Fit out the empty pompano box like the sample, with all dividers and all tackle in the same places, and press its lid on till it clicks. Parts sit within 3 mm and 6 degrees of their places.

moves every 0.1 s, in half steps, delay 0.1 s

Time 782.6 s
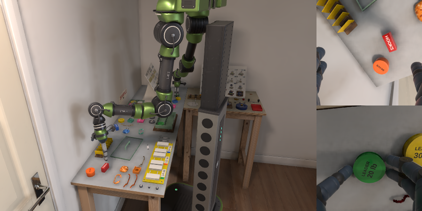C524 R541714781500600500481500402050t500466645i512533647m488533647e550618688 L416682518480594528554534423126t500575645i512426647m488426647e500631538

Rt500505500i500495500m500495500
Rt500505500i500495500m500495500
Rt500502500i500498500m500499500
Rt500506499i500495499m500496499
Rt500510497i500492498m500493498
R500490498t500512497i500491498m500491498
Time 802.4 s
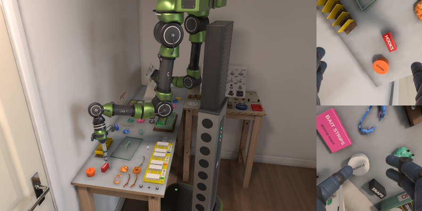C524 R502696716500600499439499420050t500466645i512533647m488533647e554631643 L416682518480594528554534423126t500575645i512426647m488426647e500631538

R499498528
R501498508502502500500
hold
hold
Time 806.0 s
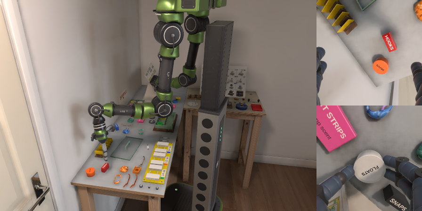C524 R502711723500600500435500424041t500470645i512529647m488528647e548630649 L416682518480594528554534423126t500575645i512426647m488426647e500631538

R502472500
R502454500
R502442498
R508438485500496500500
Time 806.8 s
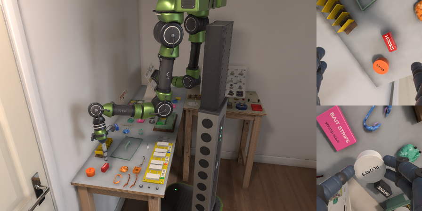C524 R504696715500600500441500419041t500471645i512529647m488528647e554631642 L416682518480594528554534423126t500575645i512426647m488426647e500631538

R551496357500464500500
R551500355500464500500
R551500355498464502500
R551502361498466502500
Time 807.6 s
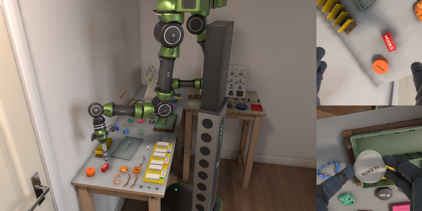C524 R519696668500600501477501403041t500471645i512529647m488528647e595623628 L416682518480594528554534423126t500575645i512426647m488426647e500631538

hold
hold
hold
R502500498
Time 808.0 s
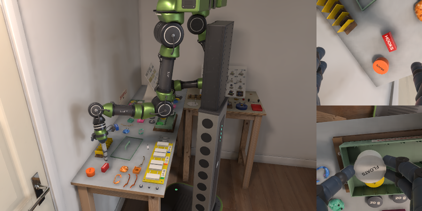C524 R520699664500600501481501402041t500471645i512529647m488528647e599621633 L416682518480594528554534423126t500575645i512426647m488426647e500631538

hold
R502502498
R500512500498500502500t500509498i500492498m500493498
R500524498t500508498i500493498m500494498
R502534498t500507498
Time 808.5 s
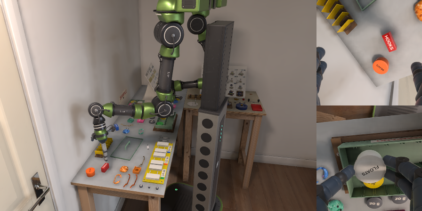C524 R520700663500600500481500402041t500470645i512529647m488528647e599621633 L416682518480594528554534423126t500575645i512426647m488426647e500631538

R502538498498500500500t500506499
R502538500i500494499m500495499
R502534500
R502522500i500495499
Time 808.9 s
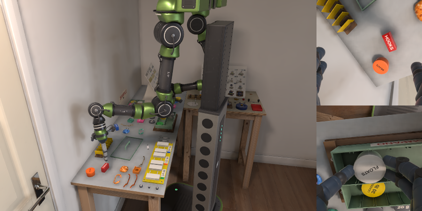C524 R520706663500600499481499402042t500470645i512528647m488528646e598622632 L416682518480594528554534423126t500575645i512426647m488426647e500631538

R502512500t500506499m500496500
hold
hold
hold
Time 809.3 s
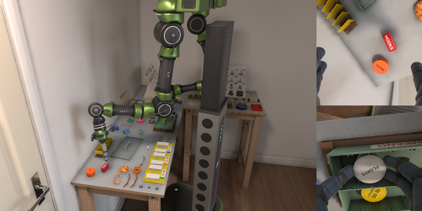C524 R520709663500600499481499402042t500470645i512529647m488529647e597622632 L416682518480594528554534423126t500575645i512426647m488426647e500631538

Rt500503499i500497499m500498499
Rt500501500i500500501m500500499
Rt500498500i500502500m500502500
Rt500497500i500503500m500503500
Rt500496500i500504499m500504500
Rt500494500i500505500m500506500
R500498500t500496500i500504500m500504500
hold
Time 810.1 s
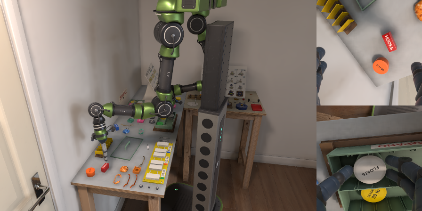C524 R520709663500600499481499402051t500466645i512533647m488533647e597622632 L416682518480594528554534423126t500575645i512426647m488426647e500631538

hold
hold
R502500498508500499500
R502498498519500496500
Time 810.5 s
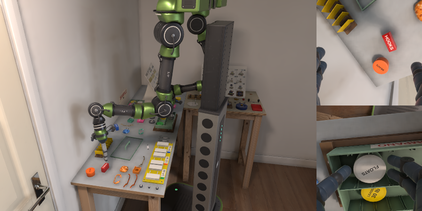C524 R520709663500600499481499402055t500463645i512535647m488535647e597622632 L416682518480594528554534423126t500575645i512426647m488426647e500631538

R500496496529500495500
R500494496535500496500
R500494496535500494500
R500494498535500494500
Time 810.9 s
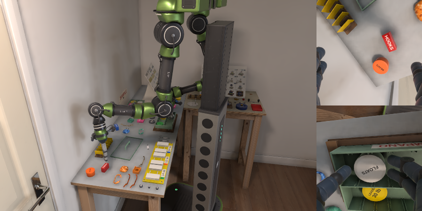C524 R520708663503599516481516403055t500463645i512535647m488535647e596623640 L416682518480594528554534423126t500575645i512426647m488426647e500631538

R500494502531500495500
R503494508526500497500
R504494517518500498500
R505498525510500497500
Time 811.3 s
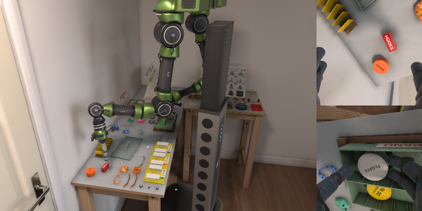C524 R520707664506594533482534408055t500463645i512535647m488535647e591625647 L416683518480594528554534423126t500575645i512426647m488426647e500631538

R507498527
R506500523
R506500515
R503500508
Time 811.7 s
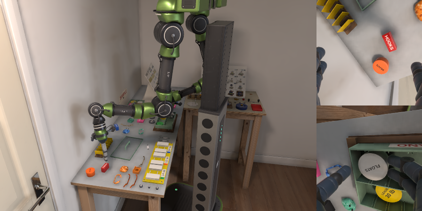C524 R521707668507593536482537409055t500463645i512535647m488535647e591625646 L416682518480594528554534423126t500575645i512426647m488426647e500631538

hold
hold
hold
R500490496494500501500
R500476496490500503500
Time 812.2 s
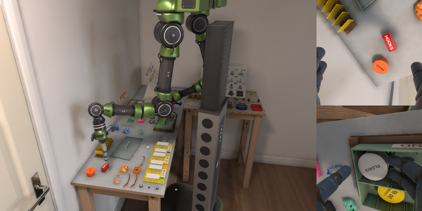C524 R521707669507593536482537409055t500463645i512535647m488535647e591625645 L416682518480594528554534423126t500575645i512426647m488426647e500631538

R500456496490500503500
R502444502
R503448530496504502500
R501462564494508501500
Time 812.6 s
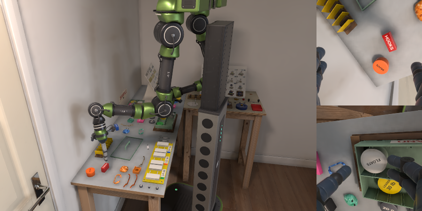C524 R521701668506595531482532407055t500463645i512535647m488535647e595623644 L416682518480594528554534423126t500575645i512426647m488426647e500631538

R502480597492512501500
R502492617494512501500
R502496631510514499500
R505496641533514491500
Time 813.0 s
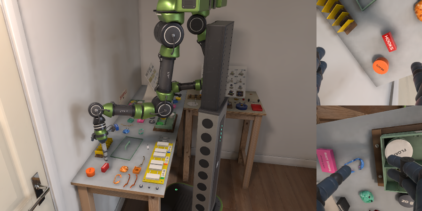C524 R521696682507596526476527407055t500463645i512535647m488535647e593623630 L416682518480594528554534423126t500575645i512426647m488426647e500631538

R511496646541514488500
R517496647535514490500
R523502641508514499500
R530508632477514510500
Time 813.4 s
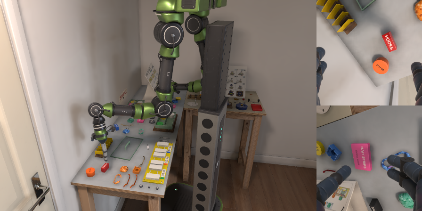C524 R523695707515590541470544415055t500463645i512535647m488535647e580627625 L416683518480594528554534423126t500575645i512426647m488426647e500631538

R533512622454514519500
R536512618443512524500
R541510625451512523500
R548506636466512517500
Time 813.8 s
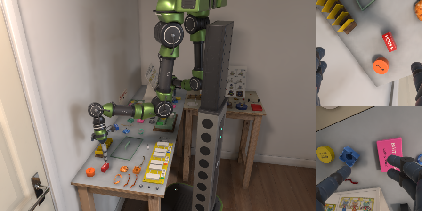C524 R528697726511596525461527412055t500463645i512535647m488535647e563631630 L416683518480594528554534423126t500575645i512426647m488426647e500631538

R554504634481514510500
R553502624487514507500
R548502600491512505500
R536500576496508504500
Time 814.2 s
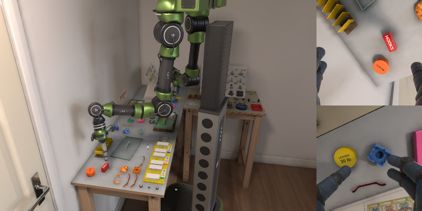C524 R536699748502600504453504412055t500463645i512535647m488535647e553631652 L415682518480594528554534423126t500575645i512426647m488426647e500631538

R523498547498504502500
R512498523
R505498507
hold
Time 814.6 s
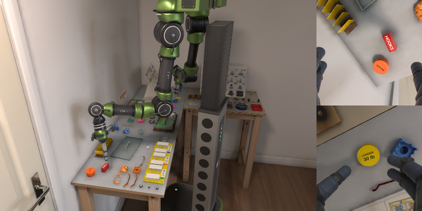C524 R543699761500600500449500414055t500463645i512535647m488535647e552628663 L416682518480594528554534423126t500575645i512426647m488426647e500631539

hold
hold
R500518498t500498500i500502500m500502500
R500540500m500503500
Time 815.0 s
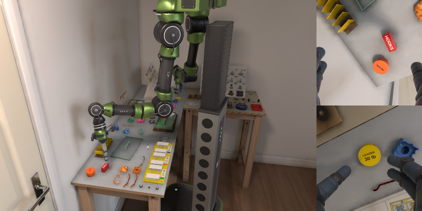C524 R543699761500600500449500414055t500463645i512535647m488535647e552628663 L416682518480594528554534423126t500575645i512426647m488426647e500631538

R500558500500502500500t500498500i500502500
R500564500
R500556498
R500544498
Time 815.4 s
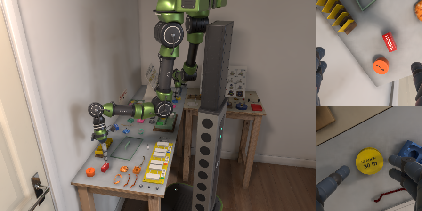C524 R543709761500600500448500415059t500461645i512537647m488538647e551628665 L416682518480594528554534423126t500575645i512426647m488426647e500631538

hold
R502510498
hold
hold
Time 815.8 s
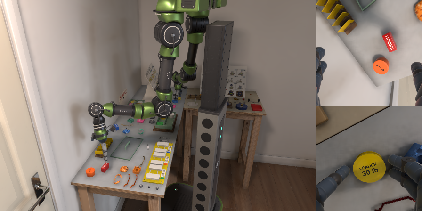C524 R543714761500600500448500415059t500461645i512537647m488538647e551627667 L416682518480594528554534423126t500575645i512426647m488426647e500631538

hold
Rt500505500i500495500m500495500
hold
Rt500505500i500495500m500495500
Rt500505500i500495500m500495500
Rt500505500i500495500m500495500
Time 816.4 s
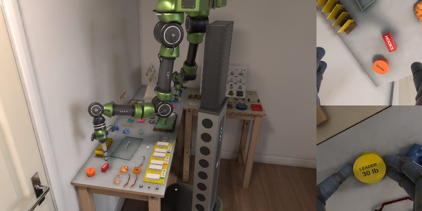C524 R543714761500600500448500415051t500466645i512533647m488534647e551627667 L416682518480594528554534423126t500575645i512426647m488426647e500631538

Rt500505500i500494500m500495500
Rt500505500i500494500m500495500
Rt500501500i500498500m500499500
Rt500505499i500496499m500497499
Rt500509498i500493498m500494499
Rt500512497i500491497m500492498
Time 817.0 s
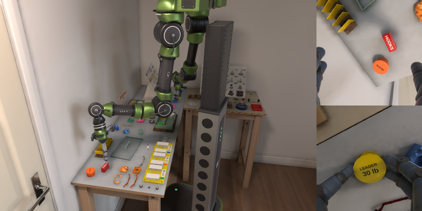C524 R543714761500600500448500415043t500469646i512529647m488530647e551627667 L416682518480594528554534423126t500575645i512426647m488426647e500631538

Rm500492498
R500488500t500512497i500490498m500491498
R500472500
R500454498
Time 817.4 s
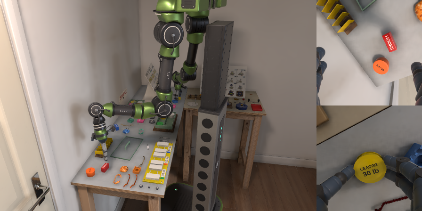C524 R543713761500600500448500415042t500470645i512529647m488529646e551627667 L416682518480594528554534423126t500575645i512426647m488426647e500631538

R502440498
R494438483500498500500
R480442462500494500500
R461456430500490500500
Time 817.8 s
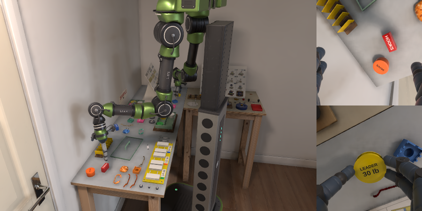C524 R542703760500600500449500414042t500470645i512529647m488529646e552628664 L416682518480594528554534423126t500575645i512426647m488426647e500631538

R442474399500488500500
R431488376498486500500
R426496366498486500500
R426498364500486502500
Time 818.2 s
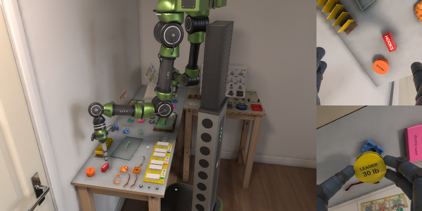C524 R531699743500600500455501411042t500470645i512529647m488529646e553631649 L416682518480594528554534423126t500575645i512426647m488426647e500631538

R430500362500486502500
R438500359498486502500
R445502355498484502500
R453502352498484502500
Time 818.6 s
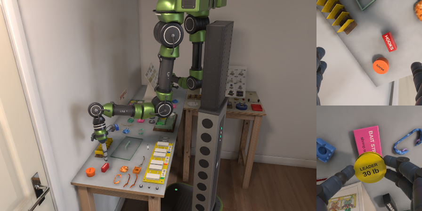C524 R518699719500600501463501407042t500470645i512529647m488529646e560631634 L416683518480594528554534423126t500575645i512426647m488426647e500631538

R460502349498484502500
R466500348498486500500
R472500346498486502500
R477502353498486502500
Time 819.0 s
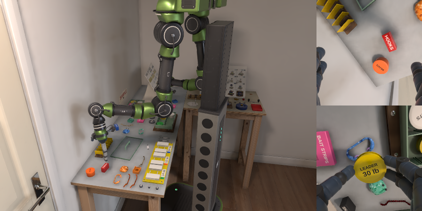C524 R510699693501600501472501404042t500470645i512529647m488529646e573629627 L416683518480594528554534423126t500575645i512426647m488426647e500631538

R480504361498486502500
R484510384498488500500
R487518412
R494522445498494500500
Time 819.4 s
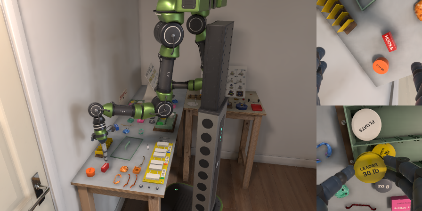C524 R506700670500600501479502402042t500470645i512529647m488529646e584627632 L416682518480594528554534423126t500575645i512426647m488426647e500631538

R497516472
R499508490498498502500
hold
hold
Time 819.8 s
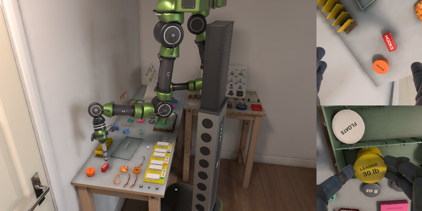C524 R505702665500600501481501402042t500470645i512529647m488529646e585627635 L415683518480594528554534423126t500575645i512426647m488426647e500631538

hold
R502512500498500500500t500509498i500492498m500493499
R502524500496500500500t500508499
R502532500t500507499i500493499m500494499
R502532500i500494499
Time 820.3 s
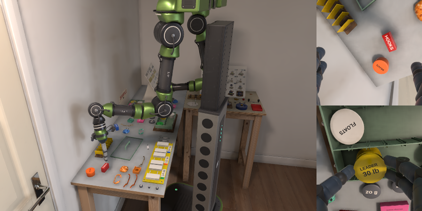C524 R505704665500600500481500402042t500470645i512529647m488529647e585627635 L416682518480594528554534423126t500575645i512426647m488426647e500631538

R500522500t500507499m500495499
Rt500506499
Rm500496499
Ri500495499
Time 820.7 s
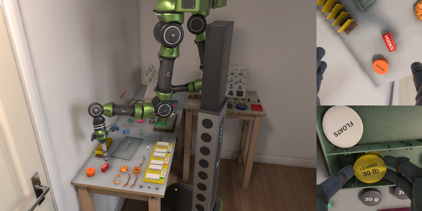C524 R505708665500600499481499402042t500470646i512529647m488529647e583628635 L416683518480594528554534423126t500575645i512426647m488426647e500631538

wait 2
Rt500503500i500497500m500498500
Rt500499500i500499500m500499500
Rt500498500i500502500m500502500
Rt500497500i500503500m500503500
Rt500497500i500504500m500504500
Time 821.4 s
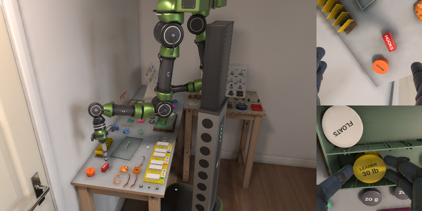C524 R505708665500600499481499402046t500468646i512530647m488530647e583628635 L416683518480594528554534423126t500575645i512426647m488426647e500631538

Rt500495500i500505500m500505500
Rt500496500
hold
hold
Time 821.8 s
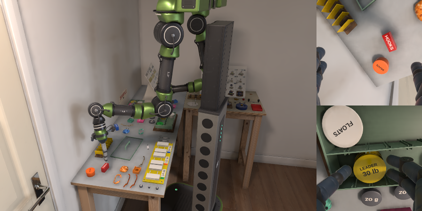C524 R505708665500600499481499402054t500464646i512534647m488534647e583628635 L416683518480594528554534423126t500575645i512426647m488426647e500631538

R502500500
R502500498508500499500
R502500496524500497500
R503500494537500494500
R501500494543500494500
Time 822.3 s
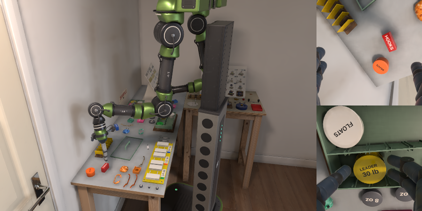C524 R505708665502600507481507402056t500463646i512535647m488535647e583628637 L416683518480594528554534423126t500575645i512426647m488426647e500631538

R501500494543500492500
R500498496543500492500
R502494500539500494500
R503494508533500495500
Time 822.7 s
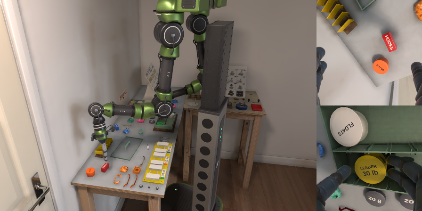C524 R505708665506594532482533407056t500463646i512535647m488536647e578629642 L416683518480594528554534423126t500575645i512426647m488426647e500631538

R504494519523500496500
R507498527
R509498531
R507500527
